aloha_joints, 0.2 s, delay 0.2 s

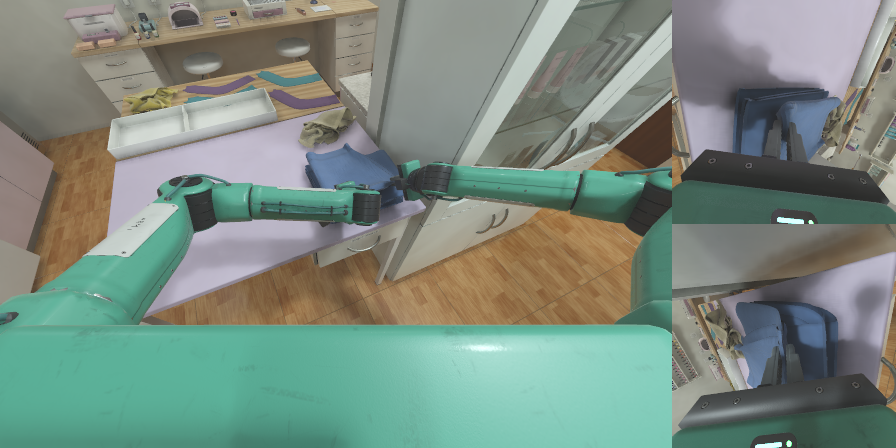R joints 77 47 -105 100 -148 35 -27, 687 -198 904, 65 29 -70, -64 -28 -71, 8. L joints 65 10 -95 95 21 -100 19, 605 -10 906, 67 28 -69, 64 26 72, 9. Torso joints 711. Base. Head 0 56. Camera 127 -2 1489, 55 0 -83, 0 -100 0
[1.140, 0.172, -1.659, 1.661, 0.367, -1.746, 0.330, 0.08, 1.339, 0.827, -1.838, 1.753, -2.580, 0.610, -0.477, 0.07, 0.711, 0.000, 0.000, 0.000, -0.001, 0.981]

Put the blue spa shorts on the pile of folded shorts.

[1.113, 0.160, -1.682, 1.671, 0.330, -1.761, 0.363, 0.04, 1.276, 0.857, -1.807, 1.781, -2.680, 0.607, -0.429, 0.04, 0.711, 0.000, 0.000, 0.000, 0.000, 0.980]
